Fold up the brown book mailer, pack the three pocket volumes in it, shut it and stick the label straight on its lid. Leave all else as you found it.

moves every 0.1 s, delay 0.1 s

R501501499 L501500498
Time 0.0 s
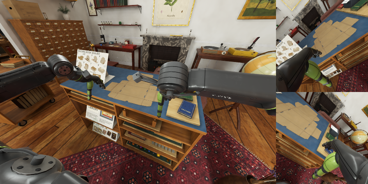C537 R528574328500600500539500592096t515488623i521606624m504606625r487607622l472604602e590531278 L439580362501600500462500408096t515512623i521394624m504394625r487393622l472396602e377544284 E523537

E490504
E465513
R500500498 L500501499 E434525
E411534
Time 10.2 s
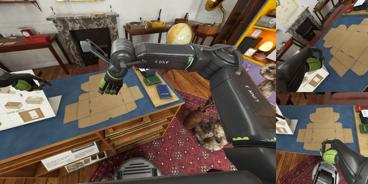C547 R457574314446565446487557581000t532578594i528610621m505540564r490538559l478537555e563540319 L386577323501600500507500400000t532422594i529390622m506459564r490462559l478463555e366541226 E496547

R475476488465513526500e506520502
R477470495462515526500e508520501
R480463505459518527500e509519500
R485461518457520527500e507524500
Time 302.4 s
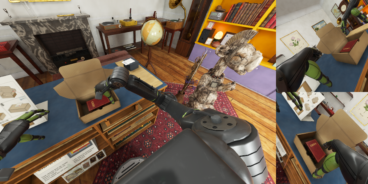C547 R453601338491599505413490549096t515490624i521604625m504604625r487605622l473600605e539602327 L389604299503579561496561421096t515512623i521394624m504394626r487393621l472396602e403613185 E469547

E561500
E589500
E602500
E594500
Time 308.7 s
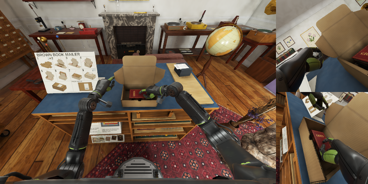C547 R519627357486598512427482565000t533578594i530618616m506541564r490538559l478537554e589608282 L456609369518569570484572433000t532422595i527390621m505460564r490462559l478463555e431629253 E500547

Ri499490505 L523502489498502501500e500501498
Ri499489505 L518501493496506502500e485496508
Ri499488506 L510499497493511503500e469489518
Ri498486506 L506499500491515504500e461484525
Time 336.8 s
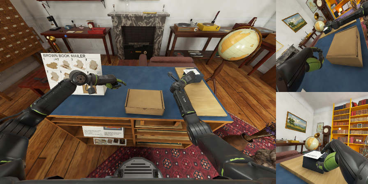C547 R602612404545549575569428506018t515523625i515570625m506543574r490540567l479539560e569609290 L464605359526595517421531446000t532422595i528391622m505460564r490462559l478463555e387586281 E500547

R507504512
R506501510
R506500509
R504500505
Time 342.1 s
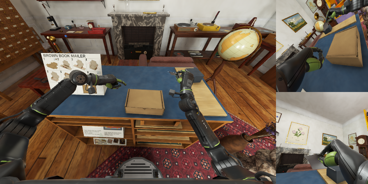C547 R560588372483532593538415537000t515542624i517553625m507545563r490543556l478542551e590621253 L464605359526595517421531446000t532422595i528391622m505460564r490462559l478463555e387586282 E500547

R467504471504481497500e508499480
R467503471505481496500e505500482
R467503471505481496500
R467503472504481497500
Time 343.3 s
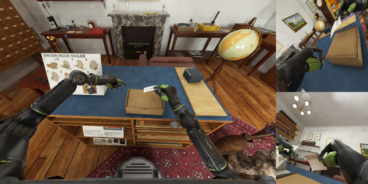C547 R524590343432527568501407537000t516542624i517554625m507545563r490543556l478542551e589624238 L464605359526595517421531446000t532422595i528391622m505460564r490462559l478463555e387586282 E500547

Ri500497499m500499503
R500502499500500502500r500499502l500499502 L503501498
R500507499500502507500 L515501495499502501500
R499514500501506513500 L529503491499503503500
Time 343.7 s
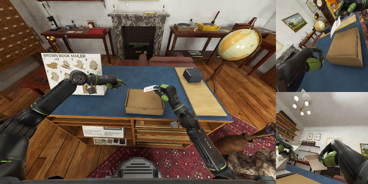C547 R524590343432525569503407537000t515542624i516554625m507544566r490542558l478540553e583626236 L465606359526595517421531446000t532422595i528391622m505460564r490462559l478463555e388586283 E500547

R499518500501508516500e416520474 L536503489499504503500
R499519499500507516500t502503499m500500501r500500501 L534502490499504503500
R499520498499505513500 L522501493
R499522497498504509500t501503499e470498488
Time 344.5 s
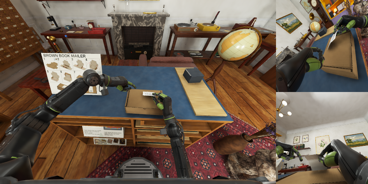C547 R523605342437513576534416542000t516542624i516554625m507544567r490542559l478540554e553630222 L480606355522597514417526451000t532422595i528391622m505460564r490462559l478463555e395588289 E500547

R500511495484499501500
R500509494484500501500
R501506495489500500500
R501503498496500500500t502505499i501495498r500500499
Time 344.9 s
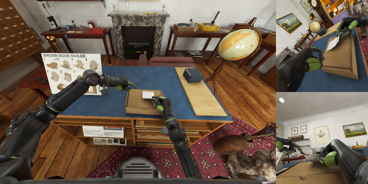C547 R523609340436528572535428560000t516542624i516554625m507544567r490542559l478540554e569629221 L480606355522597514417526451000t532422595i528391622m505460564r490462559l478463555e395588289 E500547

Rt501504499i500496499m500500499
Rt501503499i500497499
R500500499
Rm500500501
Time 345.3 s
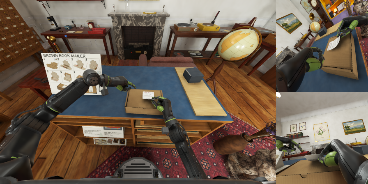C547 R523610340436529571535429561000t516542624i516554625m507544566r490542559l478540554e570629222 L480606355522597514417526451000t532422595i528391622m505460564r490462559l478463555e395588289 E500547

Rr500500501
L501501499
hold
hold
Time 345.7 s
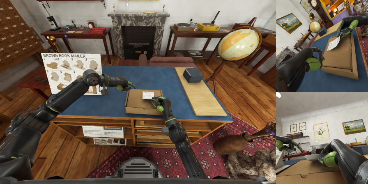C547 R523610340436529571535429561000t516542624i516554625m507544567r490542560l478540554e570629222 L480606355522597514417526451000t532422595i528391622m505460564r490462559l478463555e395588289 E500547

L501500500
hold
R500501499 L512504499
R499501500 L531511498
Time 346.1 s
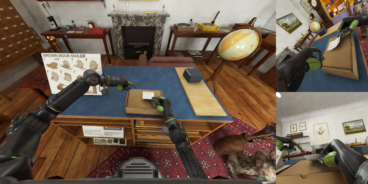C547 R523610340436529571535429561000t516542624i516554625m507544567r490542560l478540554e570629222 L482607355522596514417526451000t532422595i528391622m505460564r490462559l478463555e396588290 E500547

R499502501 L544516498
L548519499
L538522499500499500500
R500501499 L520526498
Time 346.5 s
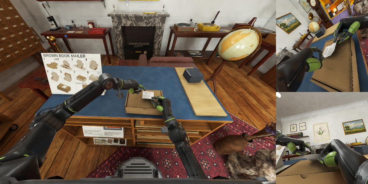C547 R522610340436529571535429561000t516542624i516554625m507544567r490542560l478540554e569629222 L500615354522597513417526450000t532422595i528391622m505460564r490462559l478463555e408594295 E500547

L504525497
R499501499 L497520497
L496513497
hold
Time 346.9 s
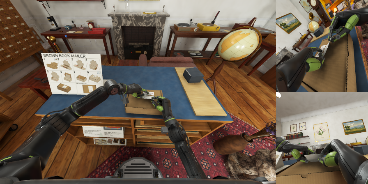C547 R522610341436529571535429561000t515542624i516554625m507544567r490542560l478540554e569629223 L501621354524596515418528450000t532422595i529385619m505460564r490462559l478463555e409597293 E500547

L499508499i500505502
hold
Lt501500500i500507503
hold
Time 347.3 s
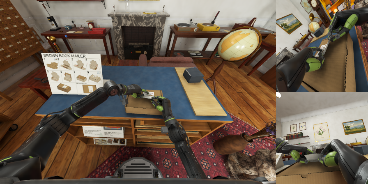C547 R522610341436529571535429561000t515542624i516554625m507544567r490542560l478540554e569629223 L501621354525596515418529450000t532422594i529384619m505460564r490462559l478463555e408598293 E500547

Li499508503
R500502500 Li499509504
Li499510504
Li499510504
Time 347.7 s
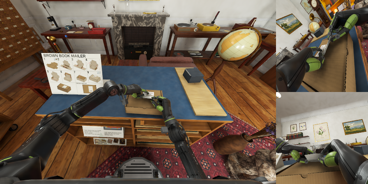C547 R522610341436529571535429561000t515542624i516554625m507544567r490542560l478540554e569629223 L501621354525596515418529450000t533422594i529385619m505460564r490462559l478463555e408598293 E500547

Lt500500501i499512504
hold
R500501501499499500500 L499508498i499512504
R499501502493497499500 L499508493i499512504
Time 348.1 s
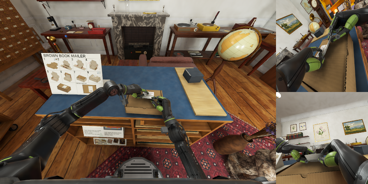C547 R522610341436529571535429561000t516542624i516554625m507544567r490542560l478540554e570629223 L501621354525596515418529450000t533422595i529386619m505460564r490462559l478463555e408598293 E500547

R499501502486494497500 L499507488
R499502502483493495500i501495498 L499507485i500513505
R500504502482493495500t501505499i501494498m500500499r500500499 L500507484i501513505
R500504501482493495500t501506498i501493497m500500498r499500498l501501499 L500506483t500500499i502514505
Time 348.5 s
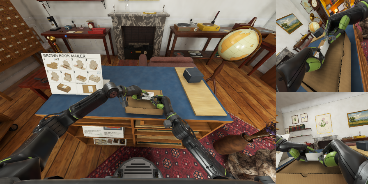C547 R522611341432547556526444578000t516542624i516554625m507544567r490542559l478540554e597619239 L501621349525596515419529450000t533422595i527386620m505460564r490462559l478463555e406599290 E500547

R500503501483494495500t501507497i501492497m500500497r499501498 L499506483i502516505
R500502500489496496500t501508497i501491497r500501498l500501498 Li502516505
Rt501510497i502491497r500501498 L499507493i502516505
Rt500508497i501493497m500501499 Li502516505
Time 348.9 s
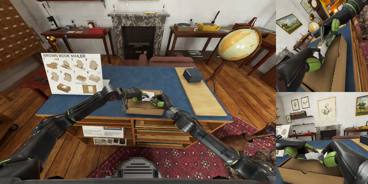C547 R522613341432559544519456588000t517542624i516554625m507544564r490543557l478542552e607609250 L501621346525596515419529450000t533422594i528389621m505460564r490462559l478463555e406599289 E500547

Rt500504499i501496498
Rt499502499i500497499m500500501r500500501l501500501 Lt500500501
Rm500499502r500499502l501499502 L498508496i502515504
R499499499m500499502
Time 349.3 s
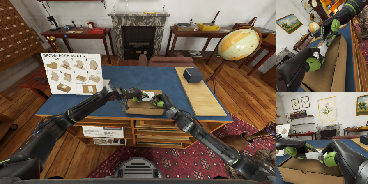C547 R522613341432559544519456588000t516542624i516554625m507545565r490542558l479541552e607609250 L501620346525596515419529450000t533422595i528389621m505460564r490462559l478463555e406599289 E500547

R499499498t500503499m500499502 Li503515504
R499499498 Li502515504
hold
Rt501504499i501496499r500500501
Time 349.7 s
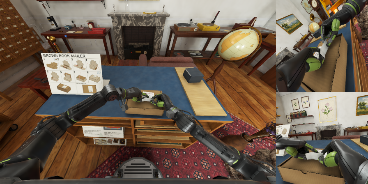C547 R522612341432559544519456588000t515541624i516554625m507544566r490542558l479541553e607609250 L501620346525596515419529450000t533422595i530390622m505460564r490462559l478463555e405599289 E500547

Rt501506498i501495498
Rt501508498i501493497m500501498r500501499l500501499 L499508497
Rt501509497i501492497r500501498 L499507497
R500500499t502510497i502491497m500501498r500501498l500501498 L499506498i500514503
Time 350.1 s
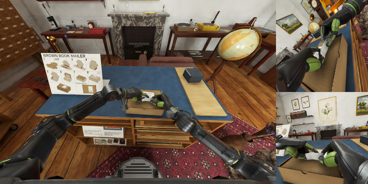C547 R522612341432559544519456588000t515542624i516554625m507545565r490543558l478541552e607609250 L501620346525596515419529450000t533422595i530391622m505460564r490462559l478463555e406599289 E500547

R501500499i502490496m500500498r500500498 L498505498
R502500499 L498505498
R502501499t501510496 L498505498
R502501499t501511496 Li499512503
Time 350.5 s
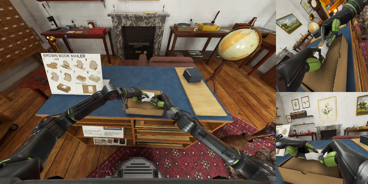C547 R522612341432559544518456588000t516542624i517553625m507545563r490543556l478542551e607609249 L502620346524596515418528450000t533422595i530393622m505460564r490462559l478463555e406599290 E500547

R503501499 Li499511503
hold
Li498510503
R503501499 Li498509503
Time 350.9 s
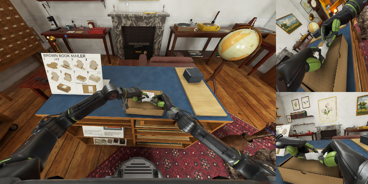C547 R522612341432559544518456588000t517542624i517553625m507545563r490543556l478542551e608609249 L502620346524596515418528450000t533422595i530393622m505460564r490462559l478463555e406599290 E500547

hold
Li498508502
L498506502i498507502
R501501500 L499506507
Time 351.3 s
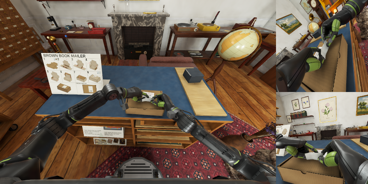C547 R523612341432559544518456588000t517542624i517553625m507545563r490543556l478542551e608609249 L502620346524596514418528450000t533422595i529393622m505460564r490462559l478463555e406599290 E500547

L499506511
R500501500 L499507514i497506502
R499501500 L500508515i497505502
L500508515i496504502
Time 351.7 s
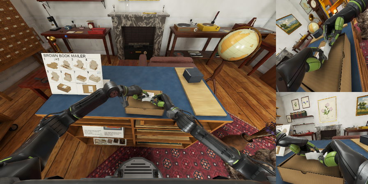C547 R522612341432559544519456588000t516542624i517553625m507545563r490543556l478542551e607609250 L502620352525596514418529451000t533422595i531394622m505460564r490462559l478463555e408598293 E500547

Rt500506498i501494498 L499508512
Rt499503499i500497499m500500501 Li495503501
Rm500500502r500500502l501499501
Ri500496499l501499502 Li495503501
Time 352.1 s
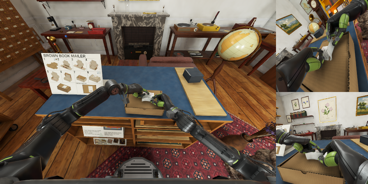C547 R522612341432559544519456588000t516542624i516554625m507545564r490542557l479541552e607609250 L503620354525596515418529451000t533422595i530391622m505460564r490462559l478463555e410597294 E500547

R500501500t500504499m500500502r500499502 Li495503501
hold
hold
R500502501
Li496504502
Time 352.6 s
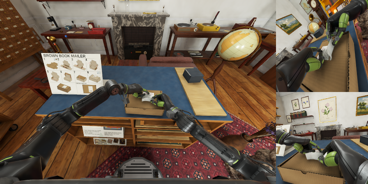C547 R522612341432559544519456588000t516542624i516554625m507545566r490542559l479541553e607609250 L503620354525596515418529451000t533422595i529390621m505460564r490462559l478463555e410598294 E500547

R500502501
hold
hold
hold
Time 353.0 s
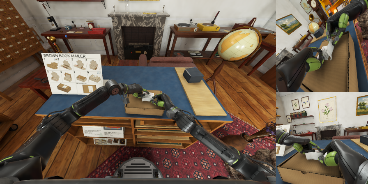C547 R522612341432559544519456588000t516542624i516554625m507545566r490542559l479541553e607609250 L503620354525596515418529451000t533422595i528390621m505460564r490462559l478463555e410598294 E500547

R500500501
R499498501
R499497501 Li497505502
R500497500i501495498m500500501r500500501l500500501 Li497506502
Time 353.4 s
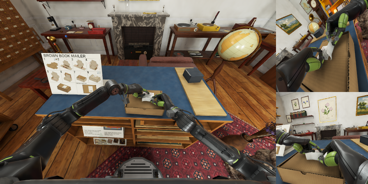C547 R522612342432559544519456588000t515541625i516554625m507545566r490542559l479541553e607609251 L503620354525596515418529451000t533422595i528389621m505460564r490462559l478463555e410598294 E500547

R500497500t501507498i501494498
R500496500t502508497i501493497m500500499r500501499l500500499
R500496500t502510496i501493497m500500498r500501498l500501498
R500496500t502511496i501492497m500500497r499501497 Li498507502
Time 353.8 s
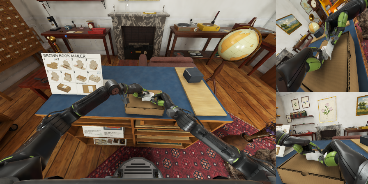C547 R522611342432559544519456588000t515541625i516554625m507545566r490542559l478541553e608609251 L503620354525596515418529451000t533422595i528389621m505460564r490462559l478463555e410597294 E500547

R500497500t502512496i501491497
R500497500l500500499
R500496500i502490496m500500499 Li498508503
hold
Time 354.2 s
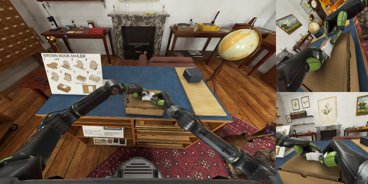C547 R522610342432559544519456588000t515541624i516554625m507545564r490543556l478542551e608608252 L503620354525596515418529451000t533422595i528389620m505460564r490462559l478463555e409597294 E500547

hold
Li498509504
Li499510504
hold
R500501499
R500503498 Li498510503
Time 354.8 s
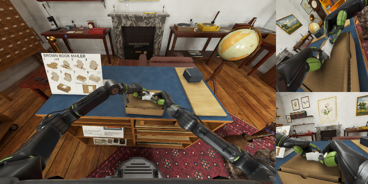C547 R522609342432559544519456588000t515542624i517554625m507545563r490543556l478541551e608608252 L503620355525596515418530451000t533422595i529389621m505460564r490462559l478463555e409597294 E500547

R500506498 L498509497i498511504
R500507498 L497509493
R500507498 L497509490
R500507498 L497508488i499510503
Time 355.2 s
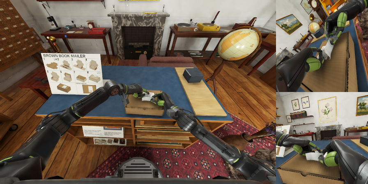C547 R522611341432559544519456588000t516542624i517554625m507545563r490543556l478541551e607609250 L502620353525596515418529450000t533422595i527388621m505460564r490462559l478463555e409598293 E500547

R500506499 L497506487i500512504
L496506487i501512504
Rt501509497i501491497r500501499 L497506488
Rt501510496i501490496 L497506488i502511503
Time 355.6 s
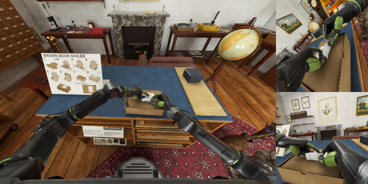C547 R522612341432559544519456588000t516542624i517554625m507545563r490543556l478541551e607610250 L502620349524596515418528450000t533422595i526389621m505460564r490462559l478463555e407599291 E500547

L498506489
Li503511503
Li503511503
hold
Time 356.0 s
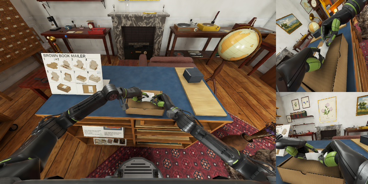C547 R522612341432559544519456588000t516543624i516554625m507545563r490543556l478542551e607610250 L501620347524596515418528450000t533422595i528390621m505460564r490462559l478463555e406599290 E500547

hold
Rt500505498i501495498 Li502511503
Rt500501500i500500501
Rt500498500i500502500
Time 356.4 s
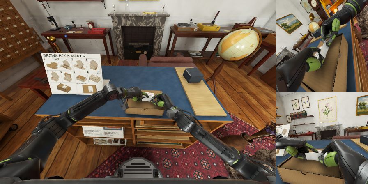C547 R522613341432559544519456588000t517542624i516555625m507545563r490543556l478542551e607610250 L501620347524596515418529450000t533422595i529391621m505460564r490462559l478463555e406599290 E500547

R499502499t500495500i500504499 Li502510503
Rt499489500i499508499m500500502r500499502l500500501
Rt498487500i499509500m500497504r501496504l501497503
Rt497486501i499505501m499499507r500499505l501498505
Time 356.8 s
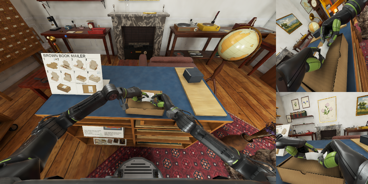C547 R522613341432559544519456588002t518536623i516562625m507544565r490542558l478541552e607610249 L501620347524596515418529450000t533422595i529391621m505460564r490462559l478463555e406599290 E500547

Rt496488501m499500504r500499503l501499503
Rt495489501m500500503r500501504l500500502
Rt495489502m500500502l500500502 Li501509503
Rt496493502m500500502r500501503
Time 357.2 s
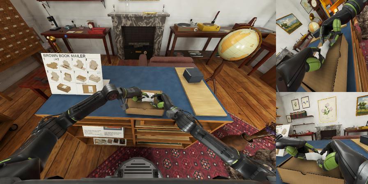C547 R522613341432559544519456588011t515527624i515564626m507543570r490541563l478539556e607610249 L501620346524596515418529450000t533422595i529391621m505460564r490462559l478463555e406599290 E500547

Rt499501501m500500502r500500502l501500502
Rm500500502
R500502498t499502500m500500502r500499501l500500502
R500501497t499502500m500501502r500499501 L499506497
